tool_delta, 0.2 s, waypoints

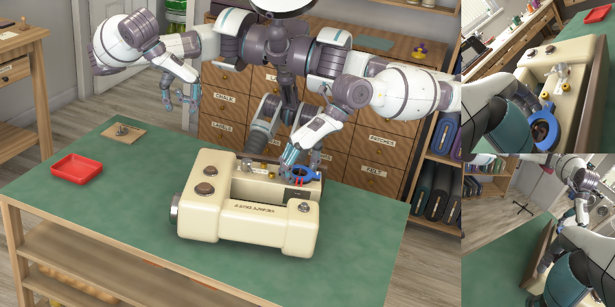R -87 662 1337, 0 100 0, 99 0 -15, 26, tips 21 26 153, 22 90 154, 9 54 93. L 252 752 1187, -1 100 -1, 80 1 60, 71, tips 21 -11 153, 33 -104 155, 9 -102 155. Base. Camera 874, 4 52 86, 100 -8 0

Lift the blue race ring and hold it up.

R500500500500500500501t500500500i500499500m500500501 L500500500500500500499t500502500i500506500m500501500 B500500500
